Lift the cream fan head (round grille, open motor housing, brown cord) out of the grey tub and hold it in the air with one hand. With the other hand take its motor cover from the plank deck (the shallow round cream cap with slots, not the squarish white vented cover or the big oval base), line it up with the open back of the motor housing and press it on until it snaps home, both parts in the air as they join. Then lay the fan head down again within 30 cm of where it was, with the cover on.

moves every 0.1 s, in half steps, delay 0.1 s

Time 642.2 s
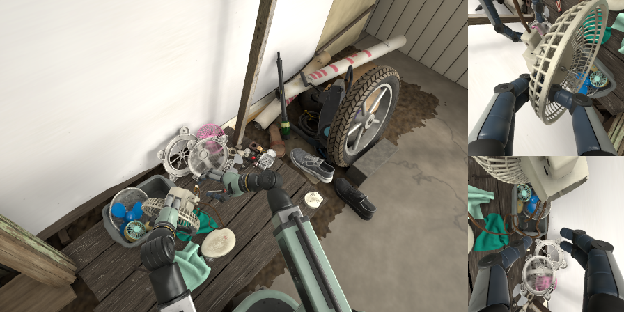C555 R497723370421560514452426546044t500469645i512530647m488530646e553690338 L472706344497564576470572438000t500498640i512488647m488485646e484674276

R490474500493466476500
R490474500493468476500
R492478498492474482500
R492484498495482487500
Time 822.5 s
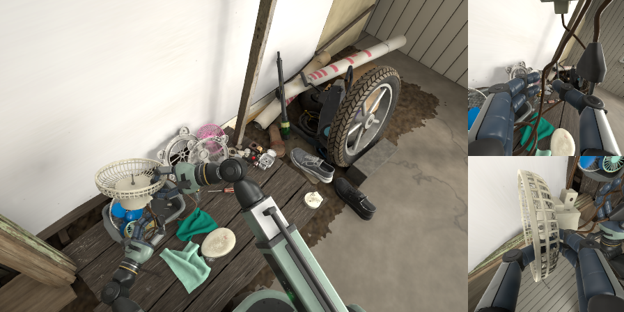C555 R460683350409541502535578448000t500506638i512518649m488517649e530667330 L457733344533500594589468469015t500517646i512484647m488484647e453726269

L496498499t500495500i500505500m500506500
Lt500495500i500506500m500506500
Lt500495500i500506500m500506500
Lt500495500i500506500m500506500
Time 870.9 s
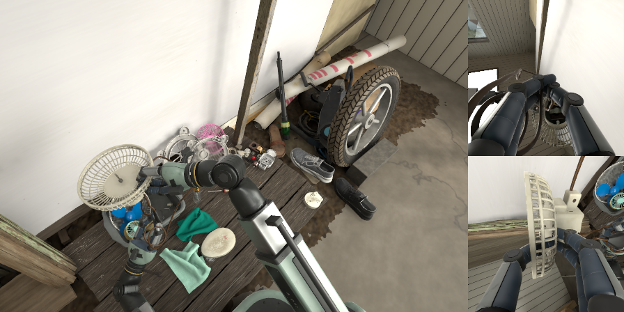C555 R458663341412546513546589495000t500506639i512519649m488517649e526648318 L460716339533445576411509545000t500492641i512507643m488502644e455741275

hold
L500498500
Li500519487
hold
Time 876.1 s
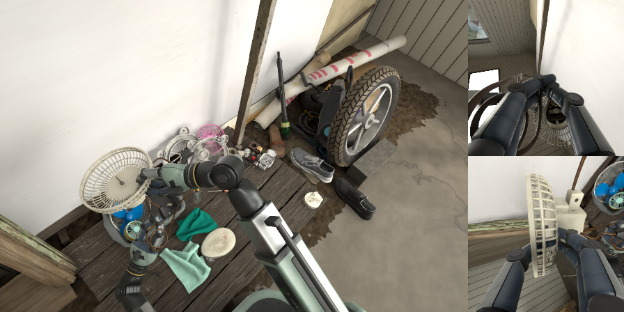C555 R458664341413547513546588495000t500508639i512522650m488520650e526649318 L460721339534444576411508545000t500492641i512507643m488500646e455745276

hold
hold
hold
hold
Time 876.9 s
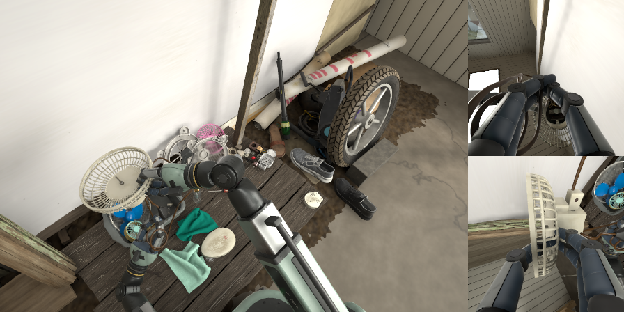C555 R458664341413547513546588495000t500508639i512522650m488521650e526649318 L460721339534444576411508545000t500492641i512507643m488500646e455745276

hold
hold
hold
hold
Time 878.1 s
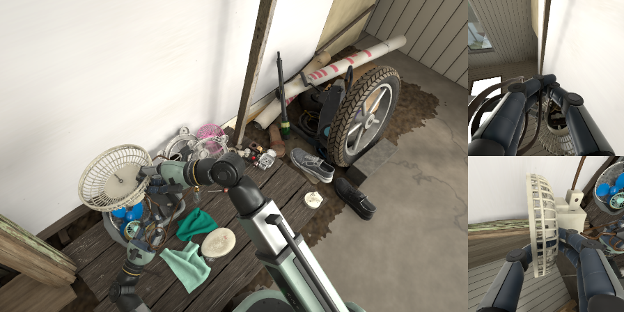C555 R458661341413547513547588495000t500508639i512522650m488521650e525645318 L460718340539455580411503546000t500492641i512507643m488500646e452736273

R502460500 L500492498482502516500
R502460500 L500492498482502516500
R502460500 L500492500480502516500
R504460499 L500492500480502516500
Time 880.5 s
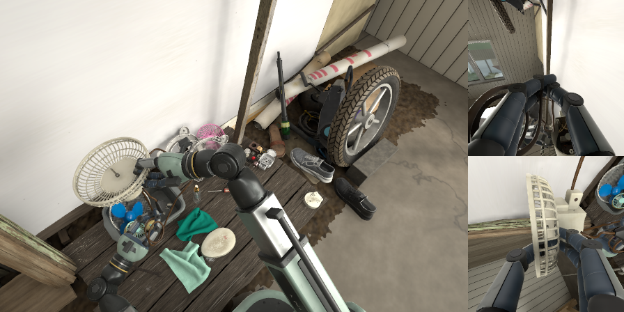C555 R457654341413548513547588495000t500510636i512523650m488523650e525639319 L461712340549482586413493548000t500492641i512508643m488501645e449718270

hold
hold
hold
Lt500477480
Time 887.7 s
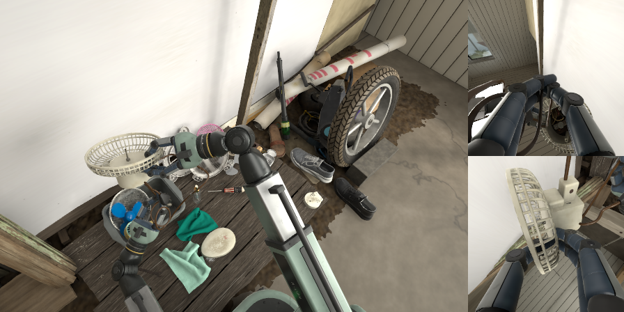C555 R461655352408539500531572438000t500509637i512520649m488523651e530644335 L462710353538454580409497541000t500492641i512508642m488502644e454731285

L499488496
L496474489
R500492498 L495466485498502501500
R499490494504500501500 L494466474490504506500
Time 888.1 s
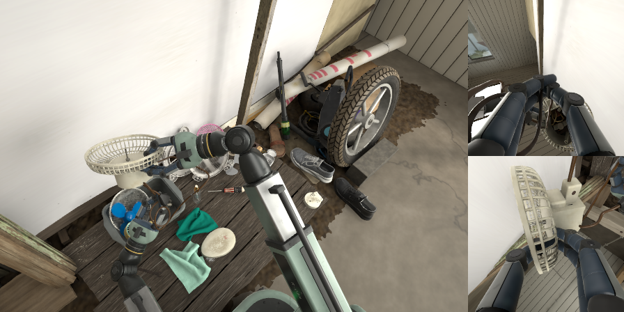C555 R461655352408539499531572438000t500508638i512520650m488520650e530644335 L462707352538455581409497541000t500492641i512508642m488503644e454728284

R498488489513498499500t500523479m500464482 L492470465481506510500
R496484483523496497500 L491476457474506515500
R495482478532492495500 L492482455471506518500
R491480475538492494500 L492488455472506522500
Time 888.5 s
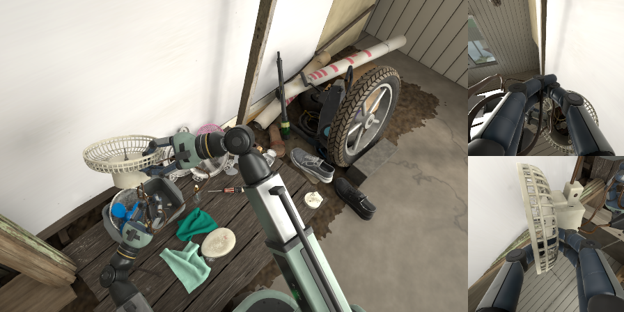C555 R461653350409540501533577445000t500508638i512520650m488520650e529641332 L461703346543467584411496545000t500492640i512508642m488503644e450717276

R494480474540492495500 L493492461480504526500
R494482474540492495500 L496494474493500531500
R494486474540490495500 L499498487504498536500
R494486474540490495500 L503500497511496540500
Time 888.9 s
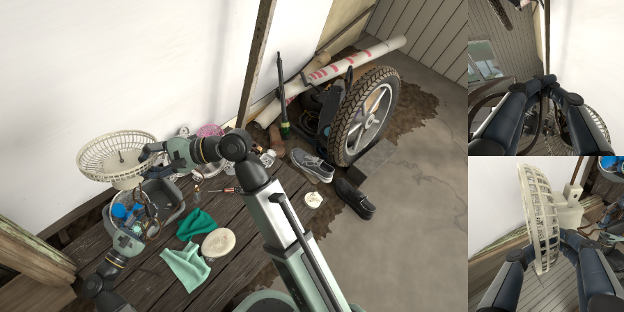C555 R459650346410544507539586467000t500509637i512521650m488520650e527638325 L460702340549484586413485547000t500492641i512508642m488503644e448710270

R496488474538490494500 L502500499515496540500
R497490479532492495500 L502500500517496541500
R498492483525494498500 L502502500519496541500
R498494491515498499500t500523478 L502502500519496541500
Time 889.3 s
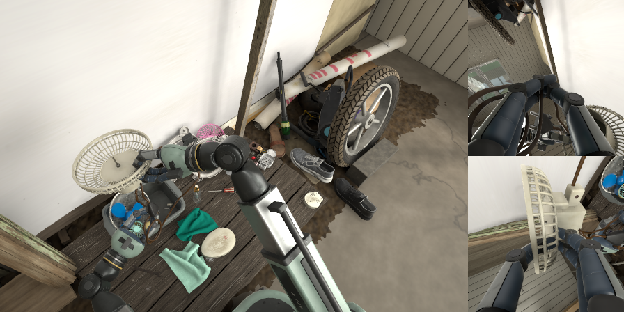C555 R458649342412546512544589488000t500508638i512521650m488520650e525636320 L460703340550488586419460542000t500492641i512508642m488503644e447708270

L502502499519496541500
L502502499519496541500
R502496499501500502500 L500504498520496539500
L500504500520496539500
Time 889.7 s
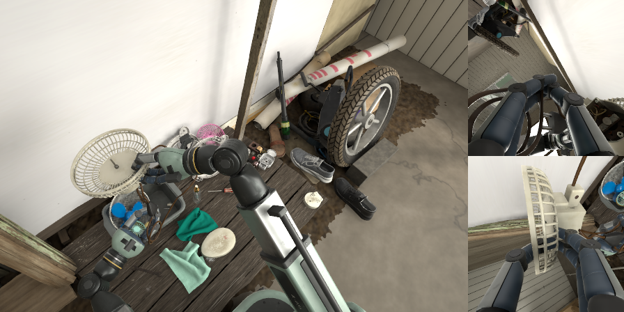C555 R458649341412546513545589492000t500508637i512521650m488520650e525636319 L460704340551491586432435534000t500492640i512508642m488503644e447708270

L500504500520496539500
L502504500520498539500
L502504499522498540500
L502504499522498540500
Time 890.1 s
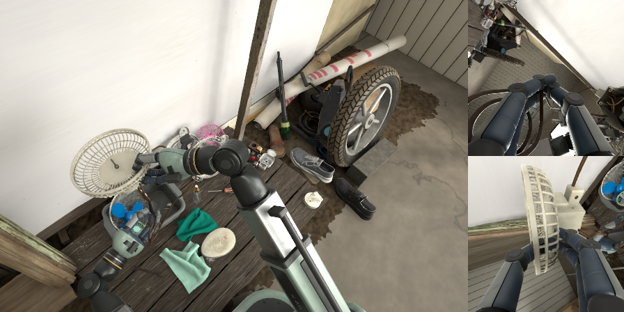C555 R458649341412546513545589492000t500509637i512521650m488520650e525636319 L461705340551493586449417523000t500492641i512508642m488503644e447708270

L500504498520496539500
Rt500524477m500465483 L500504500520496539500
L502504500520498539500
L502504500522498540500m500521486
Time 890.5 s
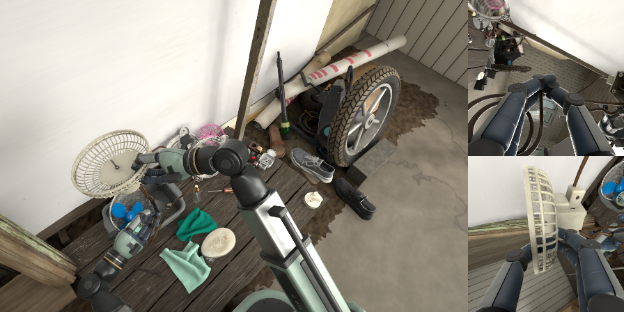C555 R458649341412546513545589492000t500507637i512521650m488520650e525636319 L461706340551494586471405511000t500492641i512508642m488503644e447708270

L500504500522498540500
L500504500522498540500
L500504500522498540500
L500506500522500540500
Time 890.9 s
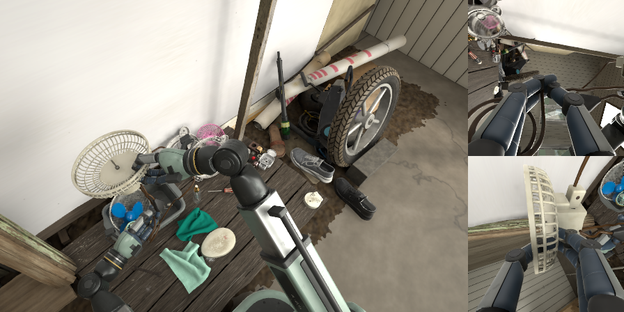C555 R458650341412546513545589492000t500508637i512521650m488520650e525636319 L461707340551496586496400497000t500492640i512508642m488504643e447708270

L500506500522500540500
L500506500522500540500
R500492500503500503500 L500506500522498540500m500518488
Rt500523476i500464484 L500508500522498540500
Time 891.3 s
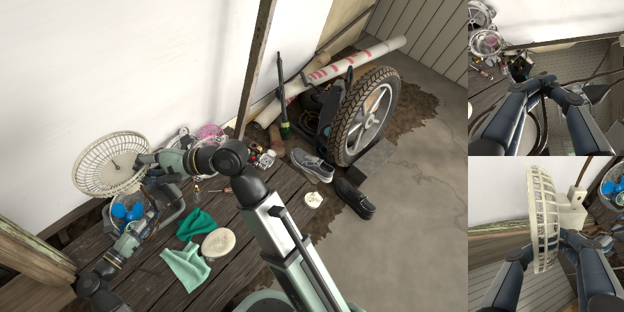C555 R458650341412546513545589492000t500509637i512522650m488520650e525636319 L460708340552497585520404484000t500492641i512508642m488506642e447708271

L500508500522498540500
L500508500520500539500
L500506500520500539500
L500506500519500541500
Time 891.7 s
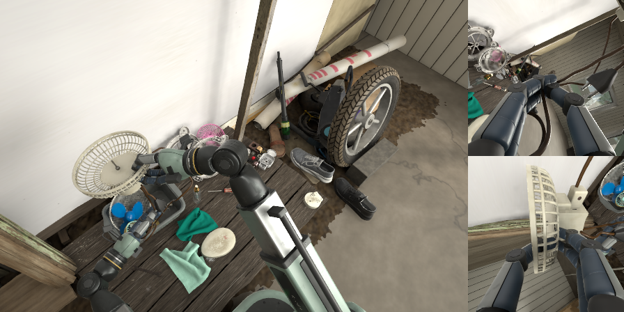C555 R458650341412546513546589493000t500508637i512522650m488520650e525637319 L460708340552498585543414472000t500492641i512508642m488507642e446708271

L500506500521500542500
L500506500521502542500
L500506500520502539500
Rt500515489i500459479m500460479 L500506502520502539500
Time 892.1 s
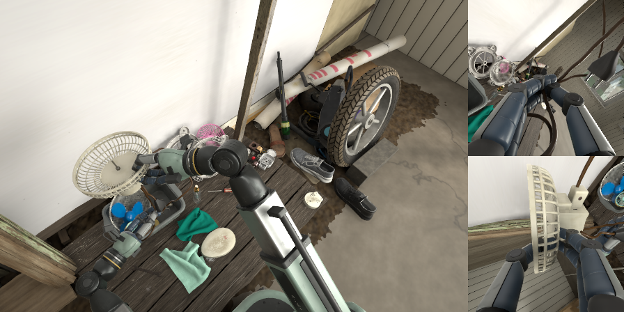C555 R458650341412546513546589493000t500509637i512523650m488521650e525637319 L460709340553500585563433461000t500492640i512508642m488507642e446707271

L500506500519502541500
L500508500521502542500
L500508500520500539500
R502486500501500504500 L500508500517500535500
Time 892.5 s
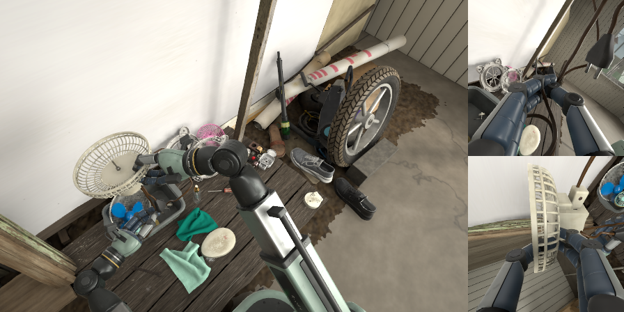C555 R458650341413547513546588493000t500509638i512523650m488521650e525637319 L460708340553502585576455453000t500492640i512508642m488507642e445706271

L502508500512500527500
L502510500506502518500
hold
hold
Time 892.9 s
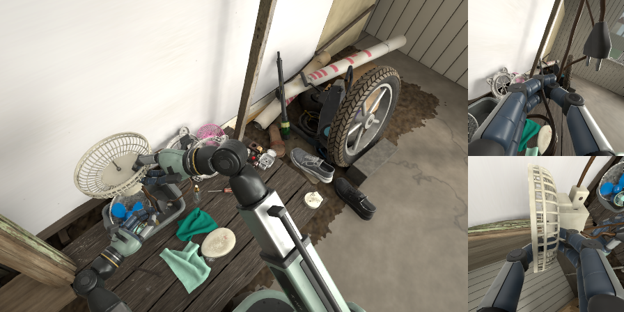C555 R458651341413547513547588493000t500508638i512523650m488521650e525637319 L459708341553503585582470450000t500492641i512508642m488507642e445705272

L502510499500500502500
hold
hold
hold
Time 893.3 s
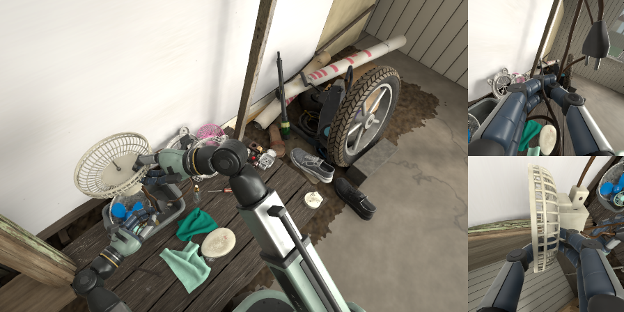C555 R458651341413547513547588493000t500509638i512523650m488521650e525637319 L459708341553503585582471450000t500492640i512508643m488507642e445705271

L504500501
L502490500
L502482500
L502480500
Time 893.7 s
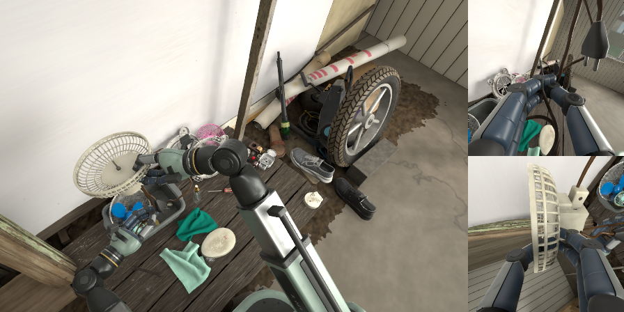C555 R458650341412547513546589493000t500509638i512522650m488520650e525636319 L459707341553503585582471450000t500491640i512507643m488507642e445704272

L502486500
Rt500517487i500461481m500463481
L500496500
L500496500
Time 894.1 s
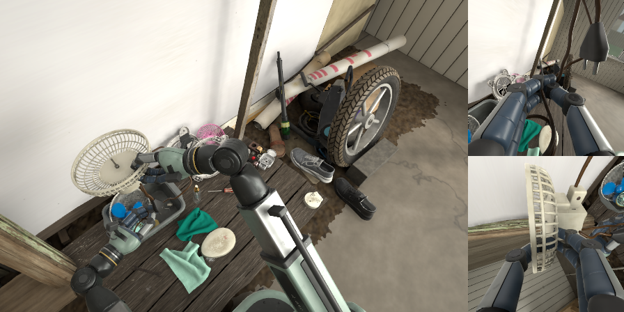C555 R458649341412546513545589493000t500507638i512521650m488518650e525636319 L459705341553504585582471450000t500491641i512507642m488507642e445702272

hold
hold
hold
Lt500480485
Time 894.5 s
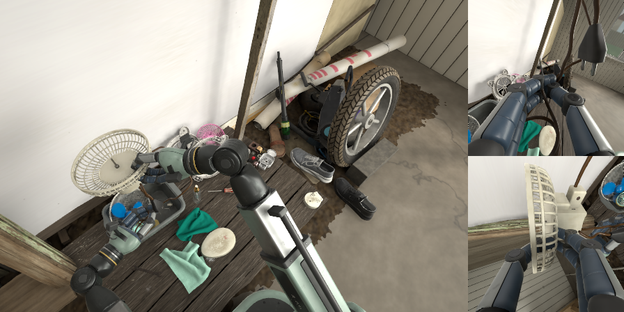C555 R458649341412546513545589493000t500506638i512520650m488518650e525636319 L459705341553504585582471450000t500491640i512507643m488507642e445702272

Lt500484487i500512491m500509493
Rt500519486i500463481m500464481 Lt500505500i500489501m500488502
Lt500531506i500473503m500473504
Lt500540506i500467504m500470504
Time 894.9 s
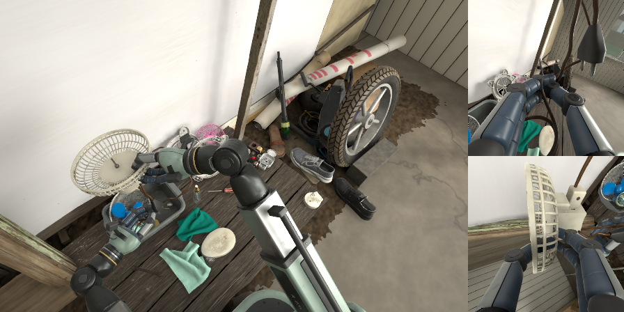C555 R458649341412546513545589493000t500507638i512520650m488518650e525636319 L459705341553504585582471450000t500491639i512505642m488502642e445702272

Lt500542506i500464505m500472505
Lt500546507i500460506m500472507
Lt500527498i500483502m500486502
Lt500513495i500496500
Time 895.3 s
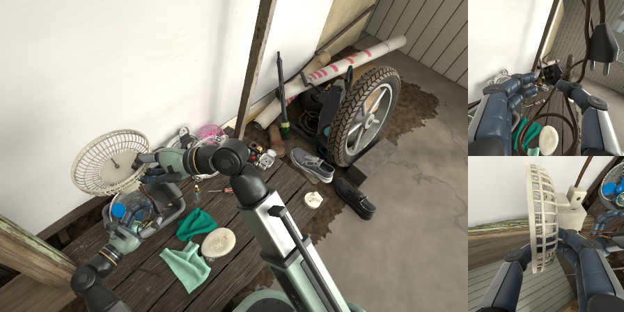C555 R458649341412546513545589493000t500506638i512520649m488518650e525636319 L459705341553504585582471450047t500535645i512468646m488474647e445702272

Lt500504496i500503500
Lt500498498
Lt500495500
Lt500493501
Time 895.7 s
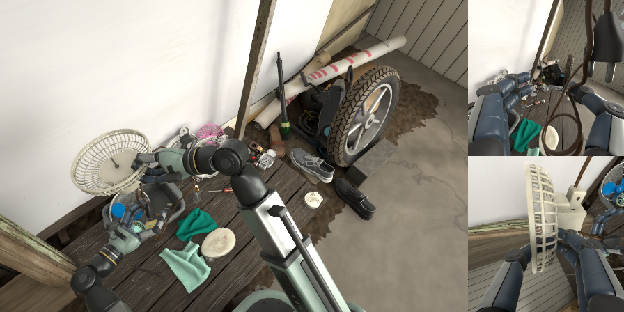C555 R458649341412546513545589493000t500506638i512520649m488518650e525636319 L459705341553504585582471450055t500542640i512469646m488470647e445702272

Lt500492502
Lt500492502
Lt500493502
Lt500495502
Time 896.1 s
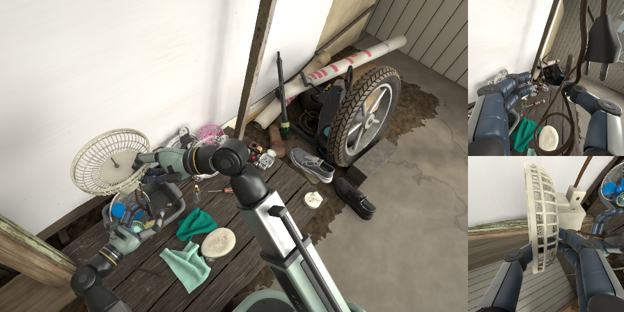C555 R458649341412546513545589493000t500507638i512520649m488518650e525636319 L459705341553504585582471450046t500532643i512469646m488470647e445702272

Lt500497502
hold
Rt500520485i500464482m500465482 Lt500500501
Lt500501501
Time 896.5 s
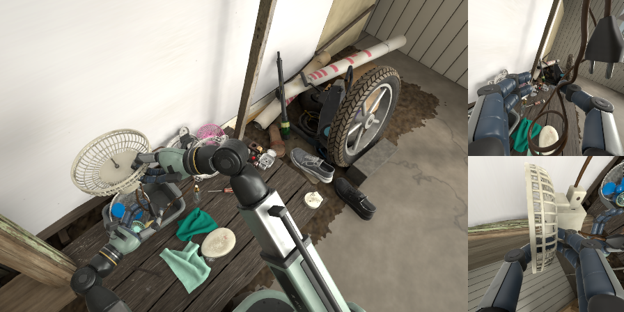C555 R458649341412546513545589493000t500506638i512520649m488518650e525636319 L459705341553504585582471450042t500529645i512469646m488470647e445702272

hold
Lt500502501
hold
hold
